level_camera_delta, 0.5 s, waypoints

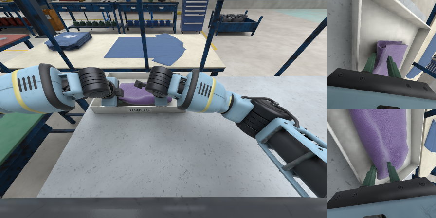R -6 365 383, 3 82 57, 0 -57 82, 32. L -214 371 384, -4 83 56, 0 -56 83, 32. Base. Head 0 50. Camera 417, 0 77 64, 100 0 0

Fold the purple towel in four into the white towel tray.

R502496488481496504500 L499495489481502496500 B500500500
